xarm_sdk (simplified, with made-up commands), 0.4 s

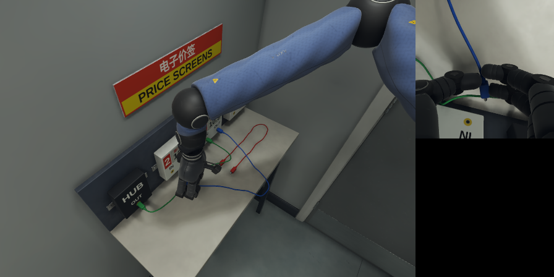R 741 -189 898, 1 1 -100, -34 94 0, 4, tips 0 -16 158, 15 4 159, -15 16 161. Camera 428 76 1597, 46 -48 -75, -73 -69 0
arm.set_servo_cartesian([740.8, -188.9, 897.7, 179.7, 0.9, -160.2])
arm.set_gripper_position(20)
arm.move_thumb(0.0, -15.9, 158.0)
arm.move_index(15.2, 4.4, 159.4)
arm.move_middle(-15.2, 15.9, 160.6)

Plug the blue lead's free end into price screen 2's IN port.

arm.set_servo_cartesian([784.9, -185.6, 889.3, 179.6, 1.8, -176.3])
arm.set_gripper_position(0)
arm.move_thumb(0.0, -9.3, 154.2)
arm.move_index(15.2, -0.1, 156.6)
arm.move_middle(-15.2, 8.6, 157.2)
